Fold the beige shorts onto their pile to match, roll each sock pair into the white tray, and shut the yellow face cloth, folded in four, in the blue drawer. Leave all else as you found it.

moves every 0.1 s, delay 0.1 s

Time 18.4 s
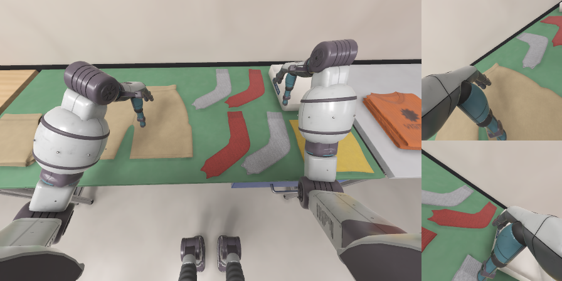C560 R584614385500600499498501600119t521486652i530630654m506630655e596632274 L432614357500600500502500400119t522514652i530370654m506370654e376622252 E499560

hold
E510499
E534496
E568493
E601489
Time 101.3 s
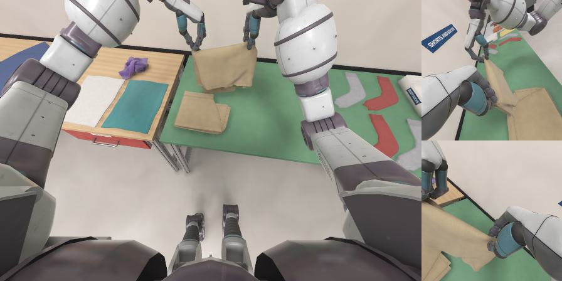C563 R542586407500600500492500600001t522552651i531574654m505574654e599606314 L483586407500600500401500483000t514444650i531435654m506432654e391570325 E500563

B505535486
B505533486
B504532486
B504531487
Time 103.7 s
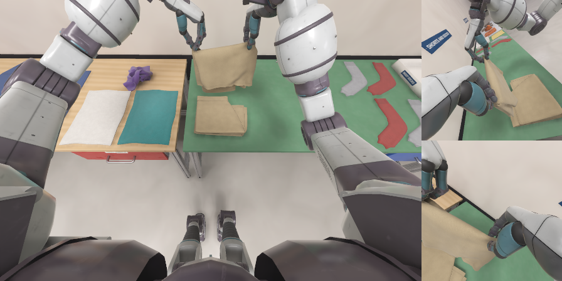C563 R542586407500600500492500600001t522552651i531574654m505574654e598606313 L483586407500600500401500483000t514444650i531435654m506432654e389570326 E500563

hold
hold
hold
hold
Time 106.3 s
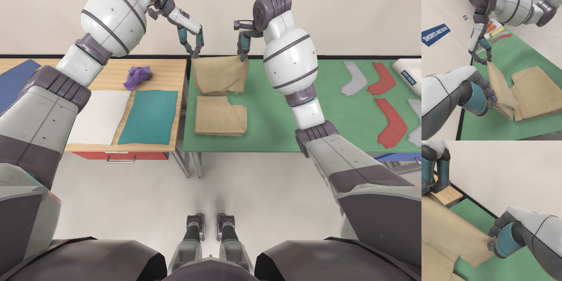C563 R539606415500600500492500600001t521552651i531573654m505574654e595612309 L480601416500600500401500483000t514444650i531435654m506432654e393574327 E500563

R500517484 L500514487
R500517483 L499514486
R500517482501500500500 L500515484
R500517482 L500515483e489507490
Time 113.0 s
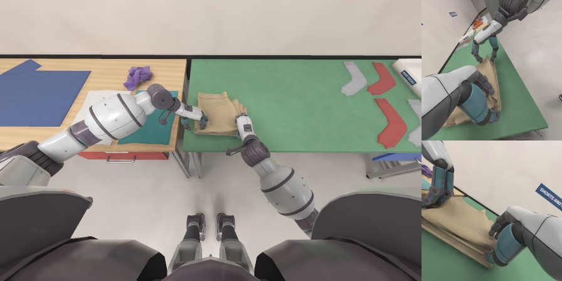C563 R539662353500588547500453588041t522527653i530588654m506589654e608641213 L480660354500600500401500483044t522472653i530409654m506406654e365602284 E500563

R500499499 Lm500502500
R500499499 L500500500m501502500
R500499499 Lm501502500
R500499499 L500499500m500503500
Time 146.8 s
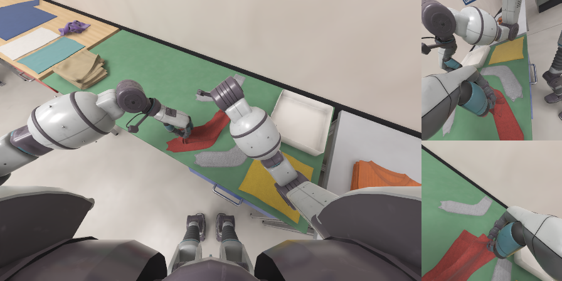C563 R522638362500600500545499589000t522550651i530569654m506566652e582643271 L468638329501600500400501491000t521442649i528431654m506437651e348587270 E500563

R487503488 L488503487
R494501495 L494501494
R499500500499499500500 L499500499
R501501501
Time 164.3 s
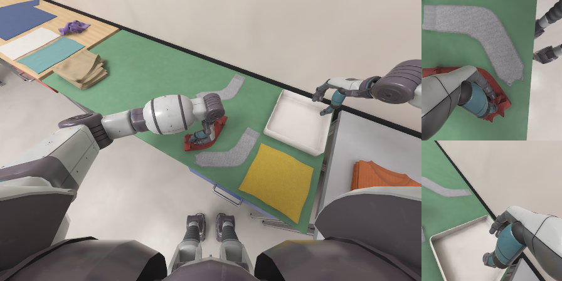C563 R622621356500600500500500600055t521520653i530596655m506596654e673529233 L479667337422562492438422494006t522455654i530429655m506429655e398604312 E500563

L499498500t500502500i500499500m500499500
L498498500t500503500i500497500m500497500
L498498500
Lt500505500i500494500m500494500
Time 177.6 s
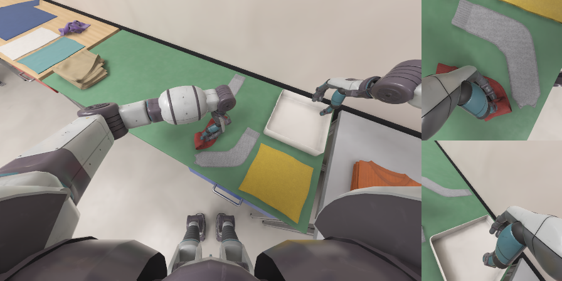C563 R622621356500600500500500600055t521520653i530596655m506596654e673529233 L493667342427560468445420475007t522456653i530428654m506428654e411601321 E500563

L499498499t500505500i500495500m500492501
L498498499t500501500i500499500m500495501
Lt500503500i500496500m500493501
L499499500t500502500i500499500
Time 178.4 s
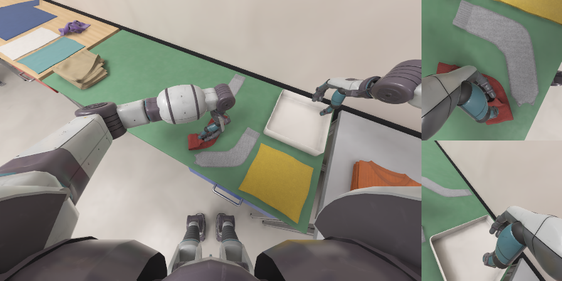C563 R622621356500600500500500600055t521520653i530596655m506596654e674529233 L492665342427561467445420475026t521464653i530420655m505417655e410600321 E500563

L515487507501500497500t500505500i500495500m500493500e507483513
L508487503502500494500t500507500i500493500m500496499
L501486501504500491500t500510500i500490500m500495499
L499484500505500489500t500508500i500492500
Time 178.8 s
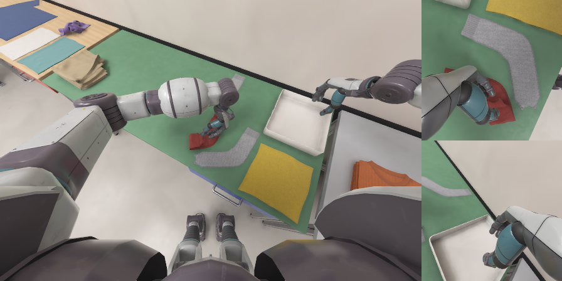C563 R621621356500600500500500600055t521520653i530596655m506596654e673529233 L497660344430565469441424474039t521471653i530413655m505409655e411594325 E500563

L497484499505500488500
L498485499505500487500
L499487499506499486500
L498487499506499486500
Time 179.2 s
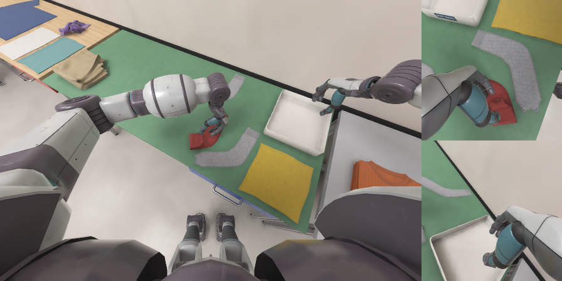C563 R622621356500600500500500600055t521520653i530596655m506596654e674529233 L497654344443578475428438468050t521477653i530407655m505407654e402593322 E500563

L497490499506500486500
L497493499506500485500
L496495498507500484500
L494497497507500484500
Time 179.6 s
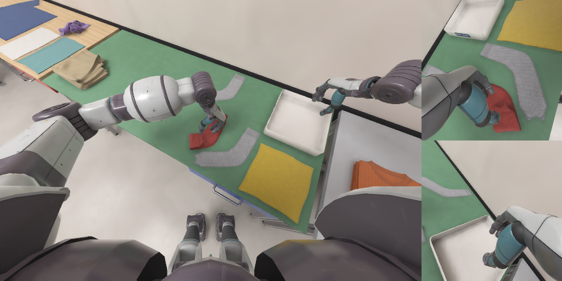C563 R622621356500600500500500600055t521520653i530596655m506596654e673529233 L497651344461591483417458463050t521477653i530407655m505407654e389594314 E500563

L493498497507500484500
L491498496506500484500
L489499495506499485500
L488499495506499485500
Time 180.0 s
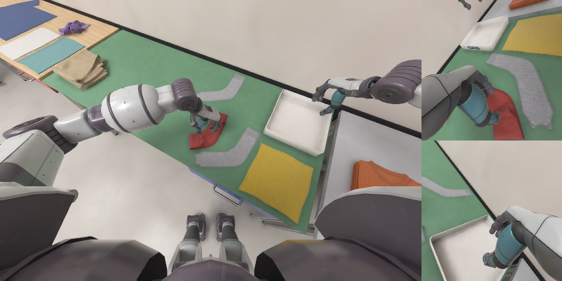C563 R622621356500600500500500600055t521520653i530596655m506596654e673529233 L495650343483598492410481460050t521477653i530407655m505407654e375595302 E500563

L488500494506500486500e468495467
L488500495506500487500
L488501495506500488500
L489500495505500488500
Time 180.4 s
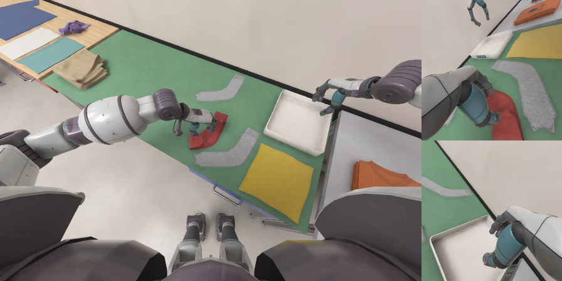C563 R622621356500600500500500600055t521520653i530596655m506596654e673529233 L491649341502600501409502459050t521477653i530407655m505407654e363593288 E500563

L490501496504500490500
L492501496503500492500
L496501497502500495500
hold
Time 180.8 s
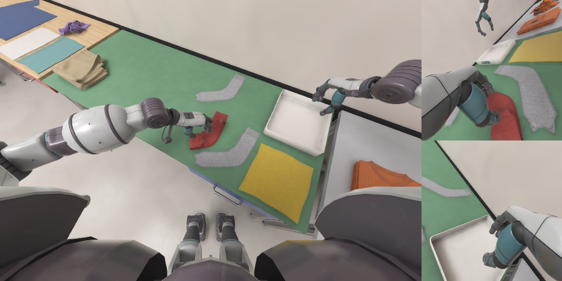C563 R622621356500600500500500600055t521520653i530596655m506596654e674529233 L488649340515599507410516460050t521477653i530407655m505407654e355591278 E500563

hold
L500501500
hold
hold
L492500499500501497500t500495500i500504500m500503500
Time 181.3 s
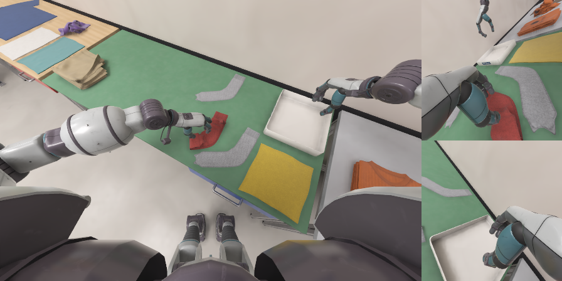C563 R622621356500600500500500600055t521520653i530596655m506596654e673529233 L488650339516598507410517460050t521477653i530407655m505407654e354591277 E500563

L485501499501503495500t500494500i500505500m500505500
L480502498502504494500t500494500i500505500
L480503497502505492500i500504500m500504500
L479504498502505491500t501494499i500505499m500502500
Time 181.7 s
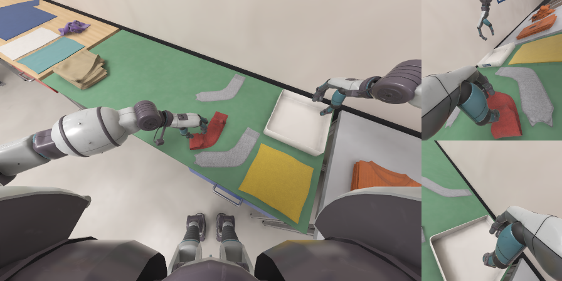C563 R622621356500600500500500600055t521520653i530596655m506596654e673529233 L483650339521597508410523463040t521472653i530411655m505411654e349586273 E500563

L480505499502505491500t501500500i500501500
L482507499502506490500t500498500i500502500m500501500
L485508499502506490500t500502500i500499500
L488510500503506489500
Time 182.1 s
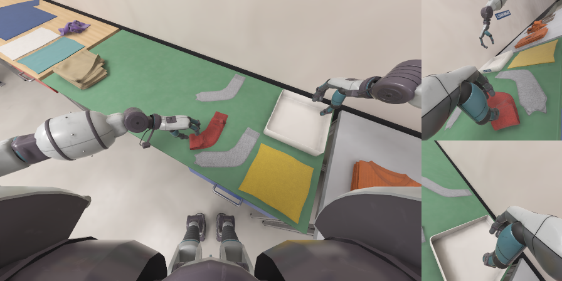C563 R622621356500600500500500600055t521520653i530596655m506596654e673529233 L476651338535593509411536472035t522469653i530415655m505413654e344580266 E500563

L491511500503506489500
L493513500503507489500
L495513500503507489500
L497515500503506490500
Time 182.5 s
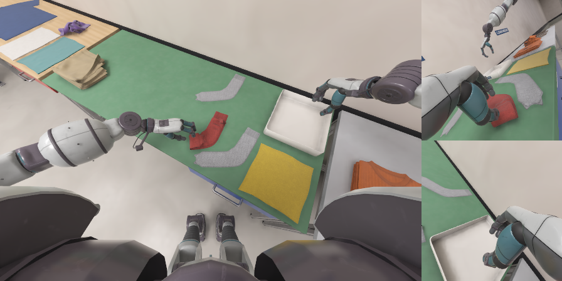C563 R622621356500600500500500600055t521520653i530596655m506596654e673529233 L472655338549587509415550481036t522470653i530414654m506414654e345588259 E500563

L498515500502505491500e512525491
L499515500502505492500e512521495
L501516501502504493500
L506518500
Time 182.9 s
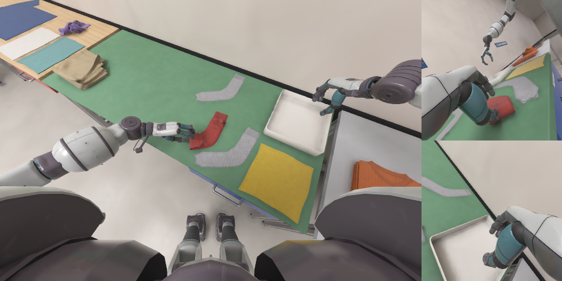C563 R622621356500600500500500600055t521520653i530596655m506596654e673529233 L471661338561579508422562490036t522470653i530414654m506414654e349598254 E500563

L510520500t500499500m500501500
L508514501t500498500
L504506501t500490498i500506499m500503499
L501502501t500499500i500502500m500502500
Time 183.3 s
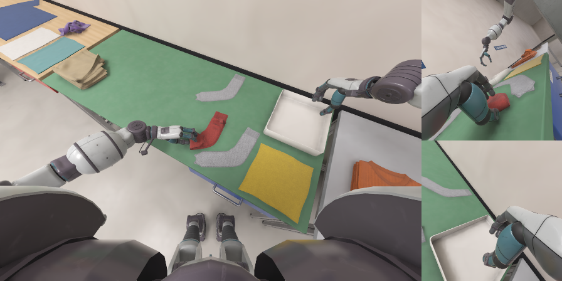C563 R622621356500600500500500600055t521520653i530596655m506596654e673529233 L474668338564576507424565492034t522469653i530414654m506414654e354605254 E500563

L501502500t500499501i500503501m500504501
L501502500t500500501i500502501
L500502500t500498501i500504500m500505500
L501503500t500497501i500506500m500506500
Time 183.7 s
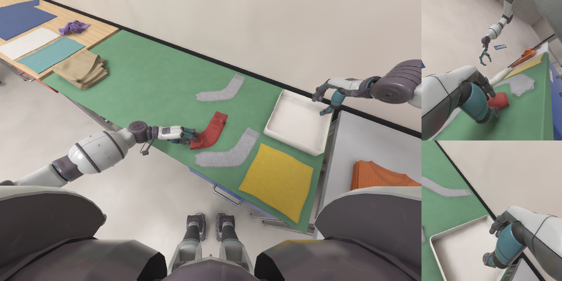C563 R622621356500600500500500600055t521520653i530596655m506596654e674530233 L475669339564577507424564492026t522464653i530418655m506418655e355606255 E500563

L501503500t499497501i500505500m500506500
L501503500t499497500i500505500m500505500
L501503500t500495499i500505499m500503499
Lt502483494i499513496m501507497
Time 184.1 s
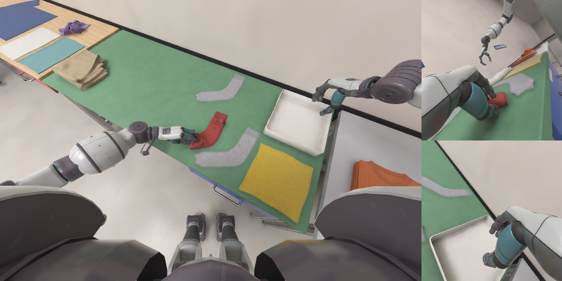C563 R622621356500600500500500600055t521520653i530596655m506596654e673530233 L475670338564577507424564492014t522458653i530424655m506425655e355606254 E500563

L502502500t503472489i499519492m501510495
L502501501t503473488i499518492m501510496
L502501500m500507497
Li500518493
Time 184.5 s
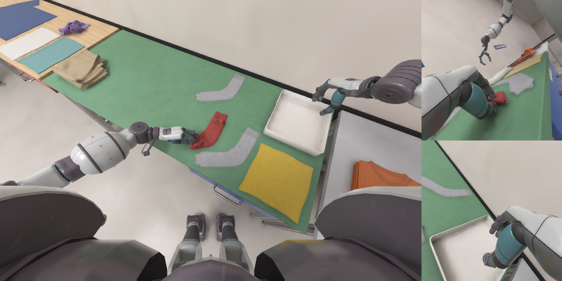C563 R622621356500600500500500600055t521520653i530596655m506596654e673529233 L475671338564577507424564492000t522451651i529430653m506431652e356607254 E500563

Lt503474489m500507497
Li500519492
Lt503474489i499520492
Lm500508497
hold
Lt503473488i500521491m501508497
hold
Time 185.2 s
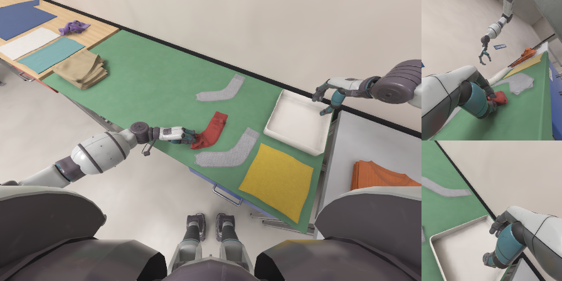C563 R622621356500600500500500600055t521520653i530596655m506596654e673529233 L476671338564577507424564492000t522451651i529430654m505433652e356607255 E500563

Lt503472488
hold
Lm500508496
hold
Lm500509496
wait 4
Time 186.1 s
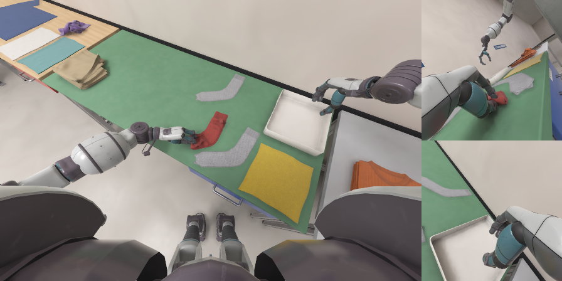C563 R622621356500600500500500600055t521520653i530596655m506596654e673529233 L476671338564577507424564492000t523450652i533430654m505434653e356607254 E500563

Lt503472488
hold
Li496521491
Lt503472487
Li498522491
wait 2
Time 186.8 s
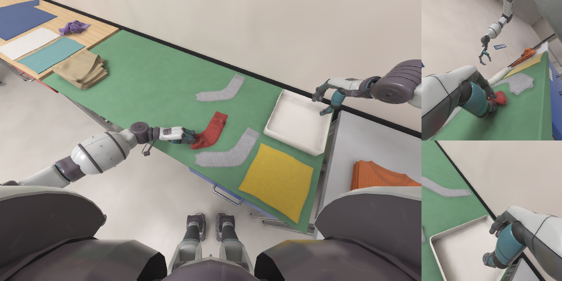C563 R622621356500600500500500600055t521520653i530596655m506596654e673529233 L476671338564577507424564492000t522450652i530430654m505434653e356607255 E500563

hold
Lt503471487
hold
L501499500499500503500i497522490
L502496500499500506500m501509496
L502493501499500508500e490481515
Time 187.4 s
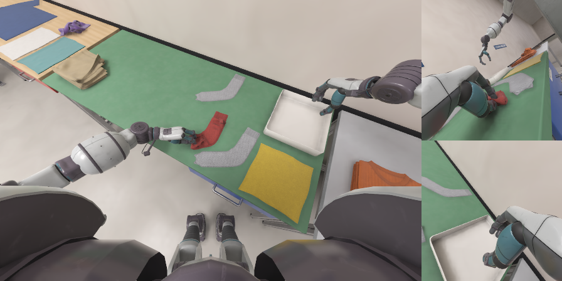C563 R622621356500600500500500600055t521520653i530596655m506596654e673529233 L476671338563577507423563491000t522450652i532431655m505434653e355607255 E500563

L503493500499500510500
L503493500499500511500
L504492500499500512500
L504492500498500513500
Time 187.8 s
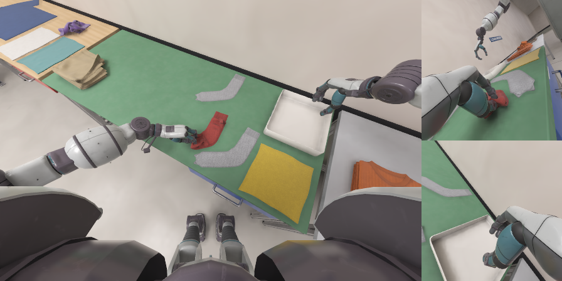C563 R622621356500600500500500600055t521520653i530596655m506596654e673529233 L477668338552585506415552490000t522450652i533431654m505434653e352598261 E500563

L505491500498499514500
L505491501498499514500
L506491501498498515500
L508491500497497516500e505480530
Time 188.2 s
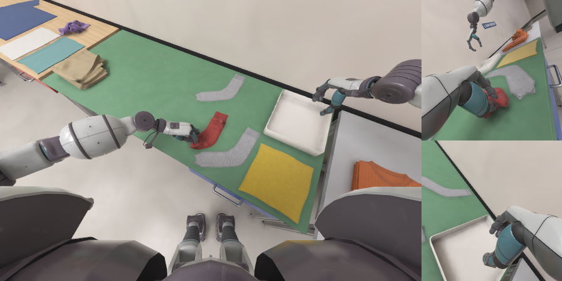C563 R622621356500600500500500600055t521520653i530596655m506596654e673529233 L478665338534594504407534488000t522450652i533431654m505435653e350588271 E500563

L509491500496497517500
L510491501496496518500
L511491502496496518500i496521491
L512491502497496518500
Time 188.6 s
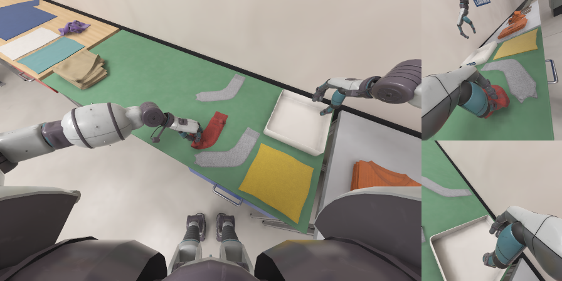C563 R622621356500600500500500600055t521520653i530596655m506596654e673529233 L480662339511599501402511483000t522450652i533432654m505435653e353583283 E500563

L513493502497495519500
L513495503496495519500
L513497504496495518500
L513499504495494517500i495521491
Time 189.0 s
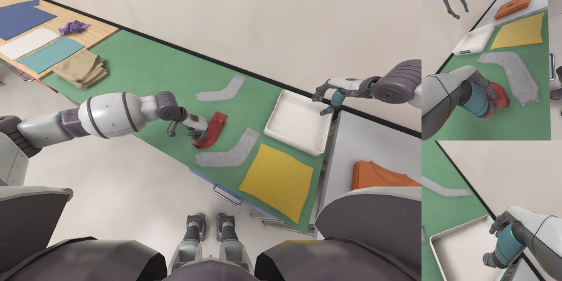C563 R622621356500600500500500600055t521520653i530596655m506596654e674529233 L484659339485599496404485476000t522451652i533432654m505435653e363584296 E500563

L513501504494493517500e536502535
L513502505494493516500t504469486e538501534
L514502507494493516500i503522490
L514504506494492515500m502509496
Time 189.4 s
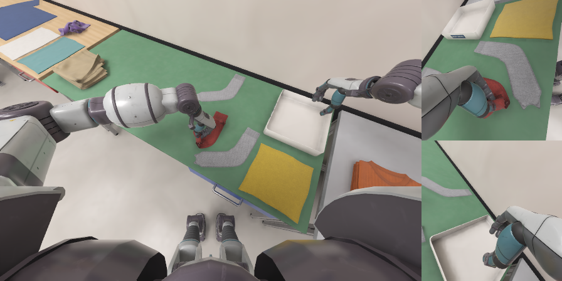C563 R622621356500600500500500600055t521520653i530596655m506596654e673530233 L488659341464592486413461469000t518451652i525432654m505435653e377586310 E500563

L514503507494492515500
L512503508495493514500
L512504508495493513500
L511506508495492510500m500509496
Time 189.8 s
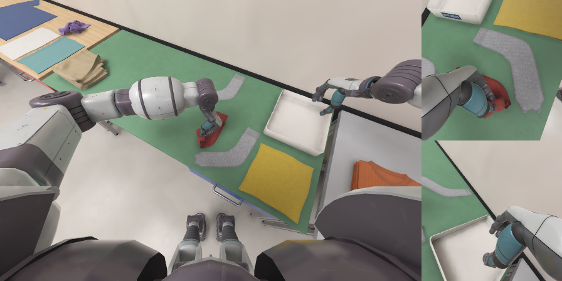C563 R622621356500600500500500600055t521520653i530596655m506596654e673530233 L493660343448581473427441464000t519451652i526432654m506434653e393587321 E500563

L510506509495491508500
L508507509495491507500
L508508509496492507500
L507509509497492506500
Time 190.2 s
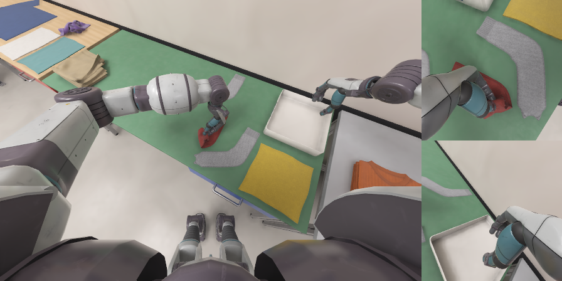C563 R622621356500600500500500600055t521520653i530596655m506596654e673529233 L497662346442571460441430461000t518452652i526432654m505435653e405589326 E500563

L507509509497493505500
L507509508497493505500
L505508507497494504500
L504505504498497503500
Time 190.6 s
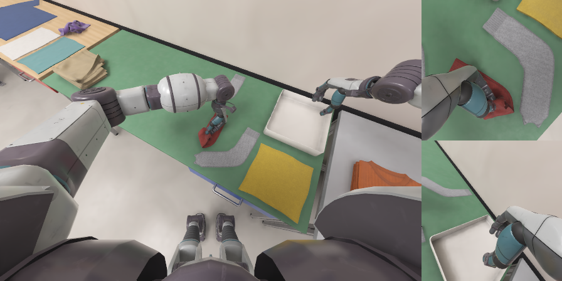C563 R622621356500600500500500600055t521520653i530596655m506596654e673529233 L499666350441564450451423459000t518452652i526432654m505435653e413591328 E500563

L501502502500499501500
hold
hold
hold
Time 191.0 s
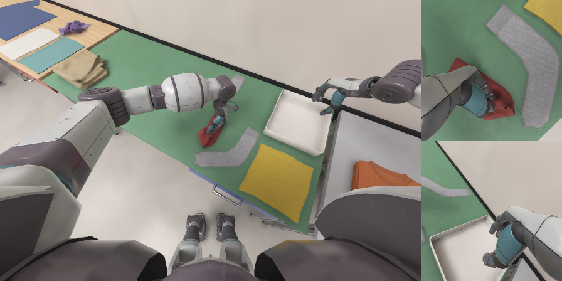C563 R622621356500600500500500600055t521520653i530596655m506596654e673529233 L500667351442562447454421459000t518452652i526432654m505435653e416591329 E500563

hold
hold
hold
hold
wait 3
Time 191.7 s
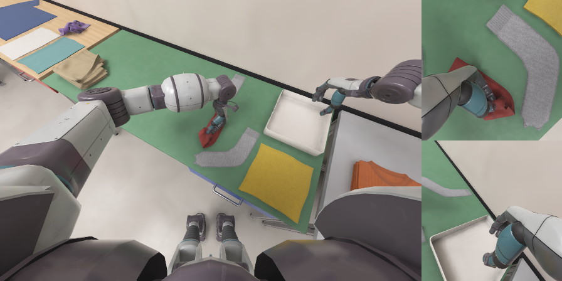C563 R622621356500600500500500600055t521520653i530596655m506596654e673529233 L500667351442562447454421459000t518452652i526432654m505435653e416591329 E500563

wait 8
L501501501500497500500
L503502502500495500500
L504502503500494500500
L505502503500493500500e503500501
L504502503500493500500
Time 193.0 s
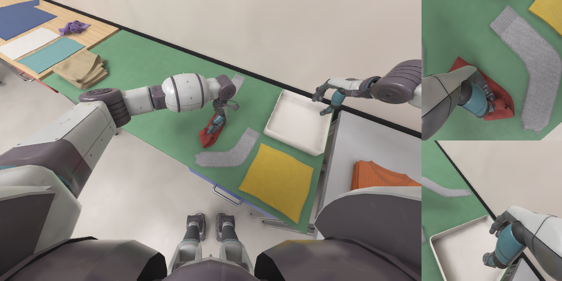C563 R622621356500600500500500600055t521520653i530596655m506596654e673529233 L501668351445562444457421456000t518452652i526432654m505435653e416592328 E500563

L503502503500494500500
L501500501t506477491i503516493m501505498
Lt504494498i504504498m501497500
L499498499t503506501i503495500m500492501
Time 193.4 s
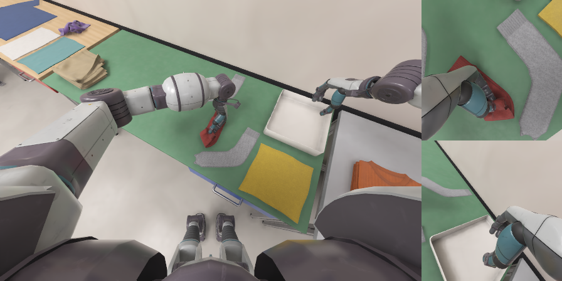C563 R622621356500600500500500600055t521520653i530596655m506596654e673529233 L503668352449562440460421453000t519452652i526432654m505434653e417592328 E500563

L499498499t502503501i502499500m500496501
L499498499t501506501i501496500m500494501
L499499499m500496501
L499499499t500505500i500494501m500492501
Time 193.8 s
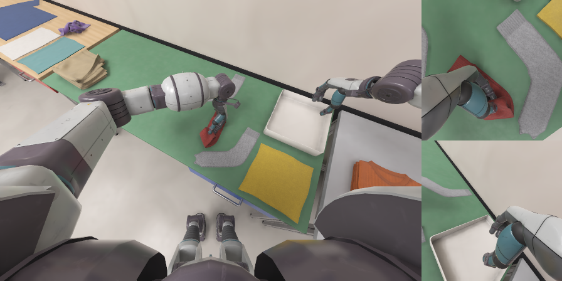C563 R622621356500600500500500600055t521520653i530596655m506596654e673529233 L503667352449562440460421453007t521456653i530429654m506428654e416592328 E500563

L499498499t500501500i500498501m500496501
L499498499t500503500i500496500m500493500
L499498498t500501500i500499500m500496500
Lt500504500i500496500m500493500
